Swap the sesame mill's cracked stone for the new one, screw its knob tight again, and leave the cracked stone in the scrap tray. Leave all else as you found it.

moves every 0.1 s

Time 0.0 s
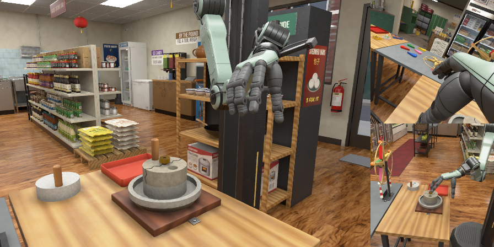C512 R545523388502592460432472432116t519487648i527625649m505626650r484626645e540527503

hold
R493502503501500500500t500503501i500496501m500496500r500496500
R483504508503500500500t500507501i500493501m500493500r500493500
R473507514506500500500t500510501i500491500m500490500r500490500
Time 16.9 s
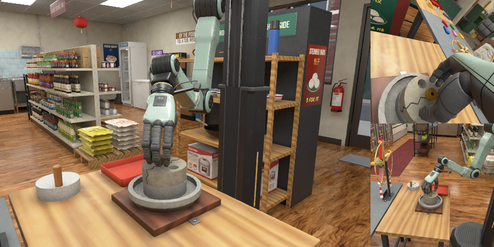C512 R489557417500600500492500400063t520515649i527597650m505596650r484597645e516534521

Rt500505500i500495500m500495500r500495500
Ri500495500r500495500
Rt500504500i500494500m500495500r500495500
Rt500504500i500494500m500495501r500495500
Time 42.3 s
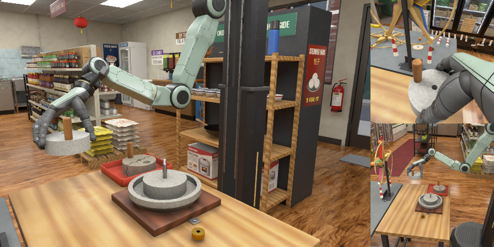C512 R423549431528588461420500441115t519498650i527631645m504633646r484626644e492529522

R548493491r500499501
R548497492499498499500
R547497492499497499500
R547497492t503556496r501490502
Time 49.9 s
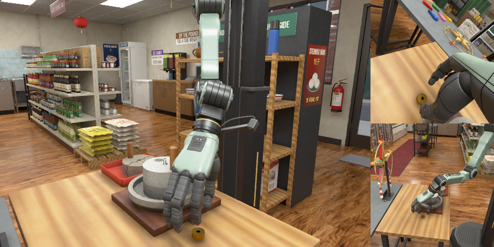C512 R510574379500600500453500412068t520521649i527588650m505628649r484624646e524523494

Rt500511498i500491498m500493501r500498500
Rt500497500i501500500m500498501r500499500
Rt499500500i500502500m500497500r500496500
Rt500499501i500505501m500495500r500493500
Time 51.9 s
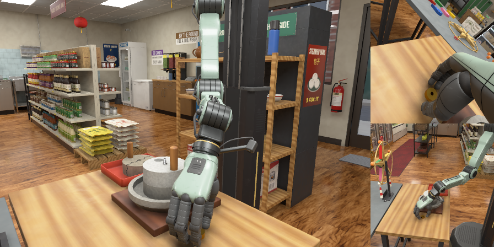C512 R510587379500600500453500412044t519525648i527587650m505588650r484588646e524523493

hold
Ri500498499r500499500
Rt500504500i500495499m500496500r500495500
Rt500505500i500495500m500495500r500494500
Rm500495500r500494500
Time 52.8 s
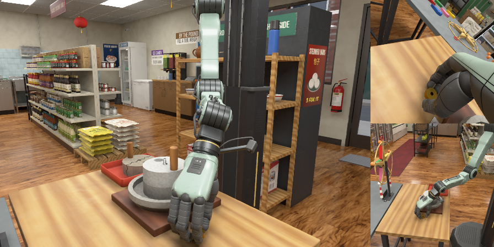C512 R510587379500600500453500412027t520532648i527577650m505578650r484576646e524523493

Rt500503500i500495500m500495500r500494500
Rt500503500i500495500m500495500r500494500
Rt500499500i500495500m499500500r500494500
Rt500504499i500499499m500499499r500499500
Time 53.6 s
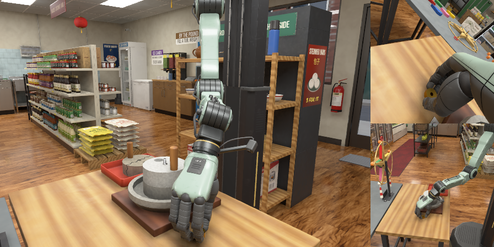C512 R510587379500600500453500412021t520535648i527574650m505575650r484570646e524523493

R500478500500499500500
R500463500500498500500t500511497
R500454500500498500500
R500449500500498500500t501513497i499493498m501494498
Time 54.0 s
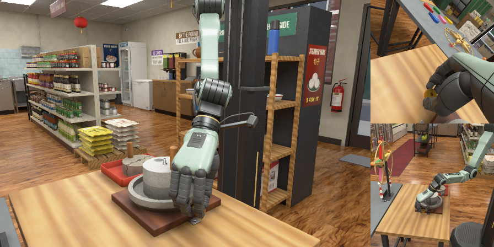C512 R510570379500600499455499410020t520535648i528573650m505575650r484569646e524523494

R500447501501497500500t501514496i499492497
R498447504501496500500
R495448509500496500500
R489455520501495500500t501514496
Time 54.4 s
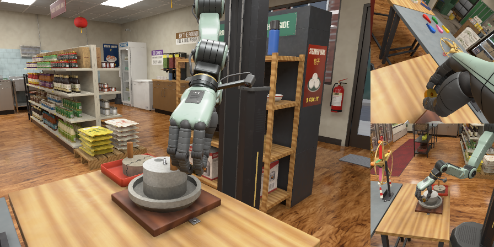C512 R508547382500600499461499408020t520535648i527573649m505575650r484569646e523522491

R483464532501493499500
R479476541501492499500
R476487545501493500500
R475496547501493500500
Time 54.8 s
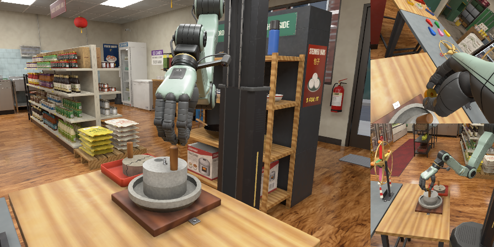C512 R499538399500600499471499404020t520535648i527573649m505575650r484569646e518526499

R475500547501493500500
R477509542501493500500
R481521535501493500500
R488528522501495499500
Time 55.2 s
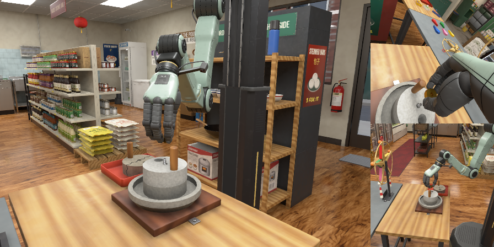C512 R490544416500600500481500402020t520535648i527573649m505575650r484569646e516532514

R495530509
R499521501501499500500
R501509500
hold
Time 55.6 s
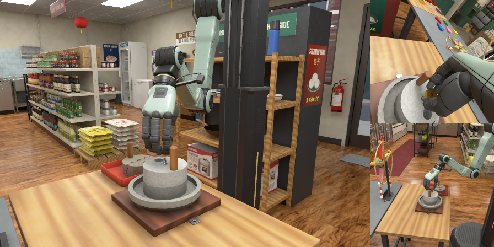C512 R489551417500600500482500402020t520535648i527573649m505575650r484569646e516534519

hold
R499503499
R499506498
R499506498
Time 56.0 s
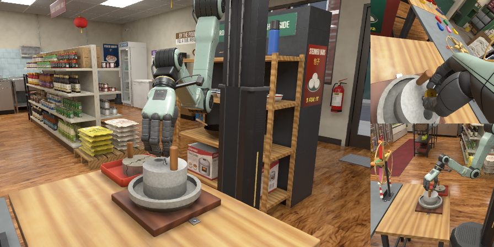C512 R489553417500600500482501402020t520535648i527573649m505575650r484569646e517534519

R500505500
R500503500
R500503500
R500503500
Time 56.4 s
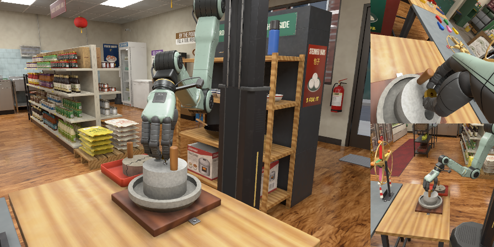C512 R489554417500600500482500402020t520535648i527573649m505575650r484569646e517534519

R500504500
R500504500
R500504500
R500504500500502501500
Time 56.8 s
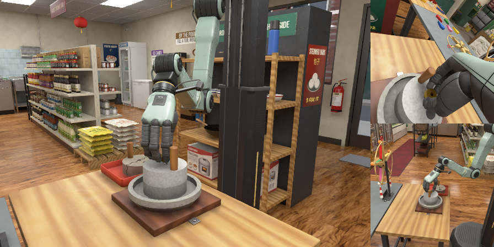C512 R489556417500600500482501402020t520535648i527573649m505575650r484569646e517534520

R501503500500505501500
R500501500499507500500
R499502500499508500500
R500502500500508500500
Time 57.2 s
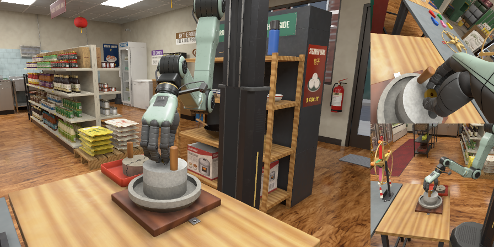C512 R489557417500600499471499404020t520535648i527573649m505575650r484569646e518534521

R500501500501508500500
R499501500500505500500
R499501500500502500500
hold
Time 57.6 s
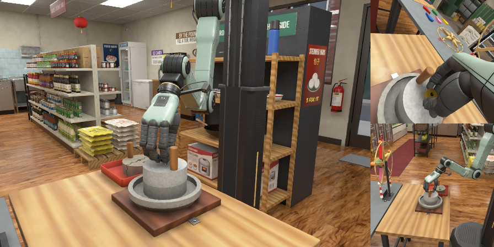C512 R489557417500600500465500406020t520535648i527573649m505575650r484569646e519535521

hold
R499502499t501507498i500496499m500497499
R498502498t499500500i500500501m500499500
R496503495t499500500i500501500m500501500r500501500
R496503492t500501500
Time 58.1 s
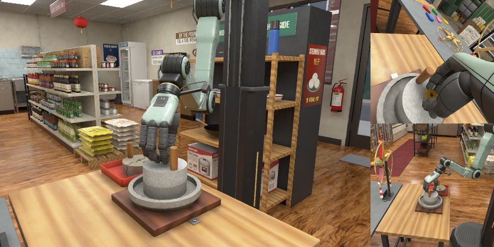C512 R488557416500600500465500406024t520531649i527573650m505575650r484569646e519534521

R500501488t500502499i500502499m500502500r500502500
R505500483t500504499i500502500m500502500r500502500
R503500478t501504498i500506500m500506500r500505500
R497500476t501504499i500510501m500510500r500511500
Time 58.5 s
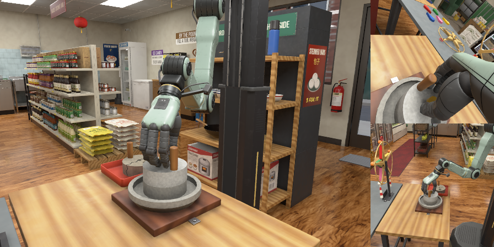C512 R490558410500600501465501406037t521522649i527576649m505578650r484572646e518533516

R489500478t498502498i500512500m500512500r500513500
R483499485t496497499i500513500m500511500r500514500
R481499495t495491499i500512500m500511500r500515500
R482499503t494489500r500512500
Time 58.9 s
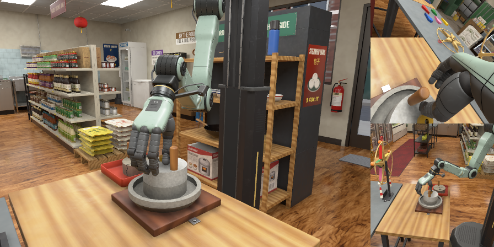C512 R484557403500600500465500406050t524524648i527592650m505593650r484590646e515531510

R487500512t493487500
R492501517t492485500
R500502520t494482500
R509502518t498481500
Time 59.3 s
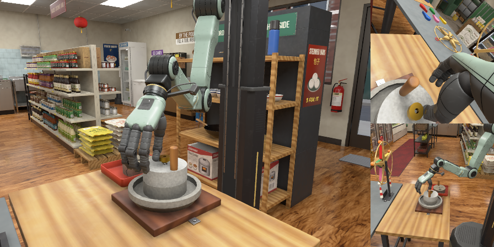C512 R480557408500600500465500406061t514517647i527596650m505597650r484597646e515532513

R515500511t502487500
R517500503t503497501
R515501495t504507501
R511500489t503510501
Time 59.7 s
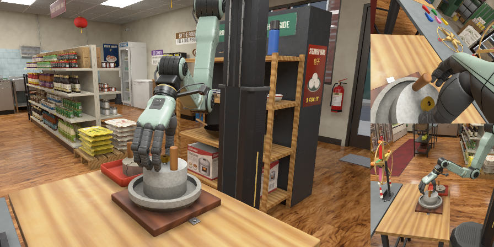C512 R487558411500600500465500406071t517507648i527596650m505597650r484597646e517533516

R505499486t502508501
R499499484t502510500
R492499485t501511500
R485500488t499513500
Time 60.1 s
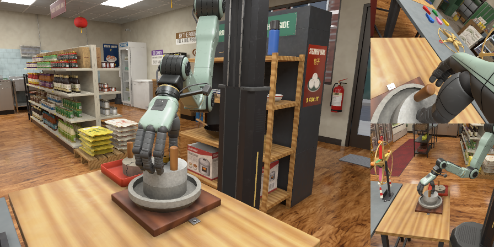C512 R488558405500600500465500406067t524511649i527596650m505597650r484597646e517531511

R481500496t496511500
R480500505t493507500
R485500513t491501500
R492501517t491496500
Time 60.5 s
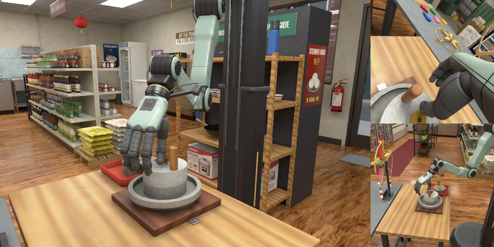C512 R481557405500600500465500406051t521527648i527596650m505597650r484597646e514531511

R501501518t494492500
R508501516t497489500
R514501510t501487500
R517501504t505488501
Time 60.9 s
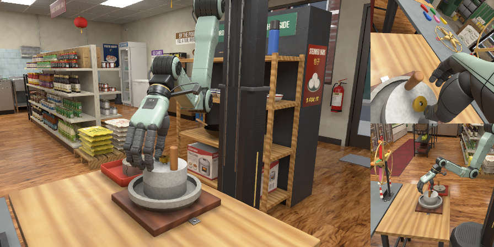C512 R483557411500600500465500406059t510519647i527596650m505597650r484597646e516533516

R517500496t508492501
R514500489t510497501
R507500484t509502501
R500500483t507506501
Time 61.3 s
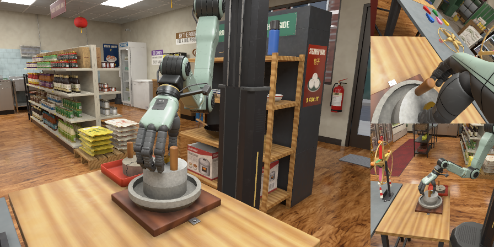C512 R489558408500600500466500406071t520507649i527596650m505597650r484597646e517532514

R491500485t503508500
R486500490t500508500
R483499498t496508500
R482500506t493505500
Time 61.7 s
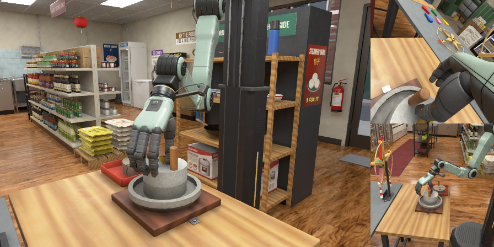C512 R485557403500600500465500406061t529517649i527596650m505597650r484597646e515530510

R485500512t489501500
R491501517t488496500
R499502520t489491500
R508503519t493487500
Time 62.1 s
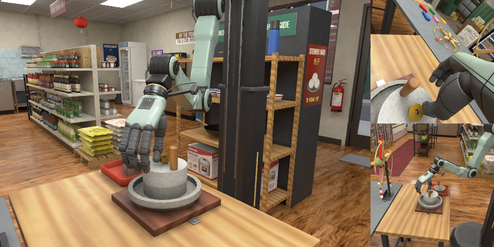C512 R480557408500600500465500406051t516526648i527596650m505597650r484597646e515532513

R515502512t498485500
R518501504t502488500
R517500496t506493501
R513500490t508498501
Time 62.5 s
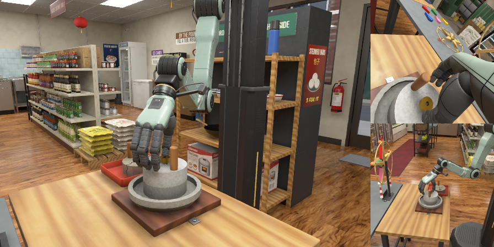C512 R487557411500600500465500406070t512508648i527596650m505597650r484597646e517533516

R506500485t508503501
R499500483t506506500
R492500485t504509500
R486500490t500511500
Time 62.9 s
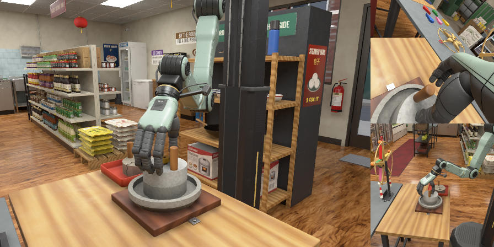C512 R488558405500600500465500406071t524507648i527596650m505597650r484597646e516531511

R482500497t497511500
R481500505t493510500
R484500512t488507500
R490501518t486499500
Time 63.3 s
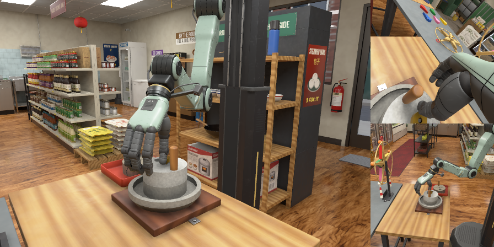C512 R482557404500600500465500406053t525525648i527596650m505597650r484597646e514531511

R499502520t489494500
R508502517t493489501
R514501511t498487501
R516501505t502488501
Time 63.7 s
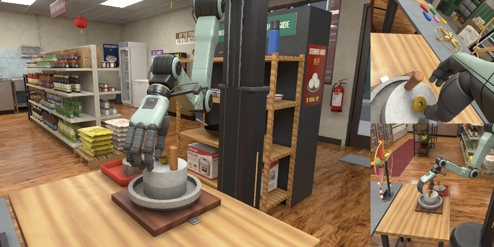C512 R483557411500600500465500406058t510519648i527596650m505597650r484597646e516533516

R512501502t507492501
Rt509497501
Rt509500501
Rt507503500
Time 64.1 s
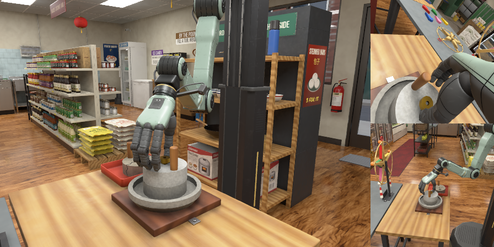C512 R486557412500600500466500406068t518510649i527596650m505597650r484597646e517533517

R500500500t505504500
R502500498t503505500
R504500497t501505500
R505500496t501506500
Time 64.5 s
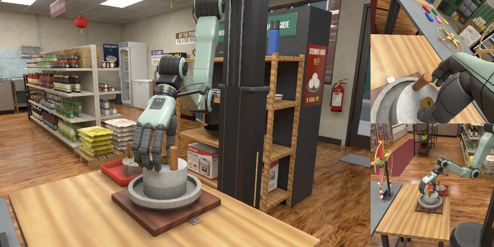C512 R487558411500600500465500406067t521511649i527596650m505597650r484597646e517533517

R504500495t500507500
R503500494t500508500
R503499494
R502499494t499509499
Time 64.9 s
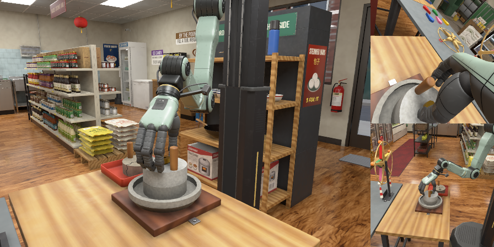C512 R489557409500600500465500406066t521512649i527596650m505597650r484597646e518533515

R500500494t499509499
R499500493t498509499
R498499493
R497499494t496507500
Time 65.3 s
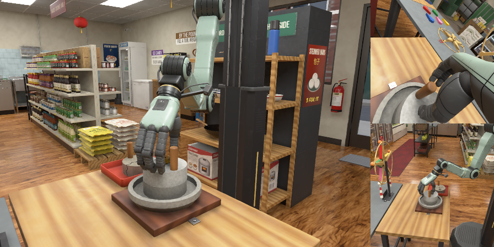C512 R489557407500600500465500406060t523517648i527596650m505597650r484597646e517532513

R496500495t496505500
R496500495t495503500
R495500496t495501500
R494500496t494499499
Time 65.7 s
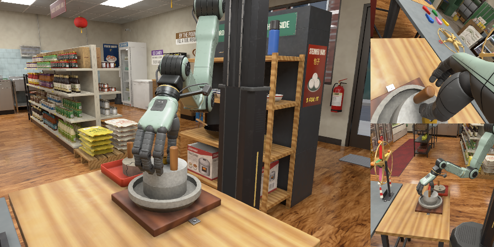C512 R488557404500600500465500406057t522521649i527596650m505597650r484597646e517531511

R493500497
R492500498t494498499
R492500499t493497500
R493500501t493495500
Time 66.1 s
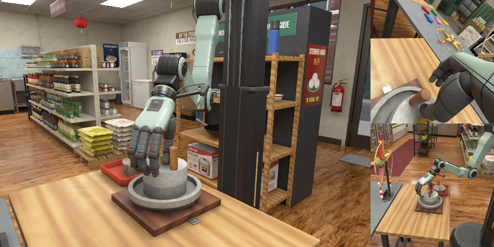C512 R486557403500600500465500406057t520521648i527596650m505597650r484597646e516531510

R493500502t494494500
R493500503t495493500
R493501504t495492500
R494501505t495491500
